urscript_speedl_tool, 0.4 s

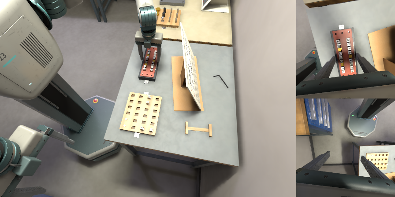R -293 466 30, 0 100 0, 37 0 93, 128. L -25 680 600, 0 100 0, 98 0 -20, 86. Base. Camera 1540, -5 89 45, 100 5 0

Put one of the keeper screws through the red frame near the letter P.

speedl(in_tool([0.000, 0.000, 0.000, 0.00, 0.00, 0.00]), a=5) # right
rq_move(0) # right
speedl(in_tool([-0.184, -0.026, -0.009, 0.00, 0.00, -0.25]), a=5) # left
rq_move(164) # left
set_base([0.000, 0.000, 0.000])
